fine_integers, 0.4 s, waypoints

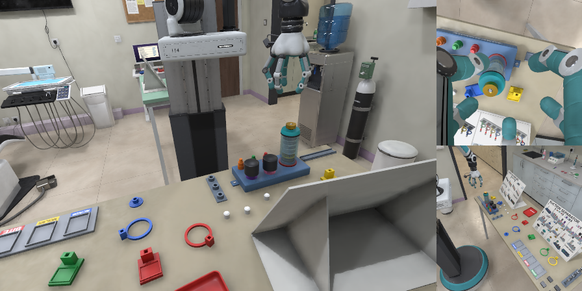R 384 291 1128, 0 0 -100, 49 87 0, 75, tips 0 -46 147, 43 -14 146, 27 36 147, -27 37 147, -43 -14 147. Base. Camera 1064 8 1319, -87 7 -48, 12 99 -7
38411,29085,112807,7882,30400,-74,7474,0,-4576,14680,4294,-1415,14647,2681,3639,14684,-2651,3655,14696,-4326,-1395,14682,0,0,0

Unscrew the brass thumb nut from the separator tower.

39139,29007,112385,12568,28790,27,5874,0,-3683,14680,3524,-1159,14647,2111,2917,14684,-2087,2885,14696,-3448,-1137,14683,54,-59,0
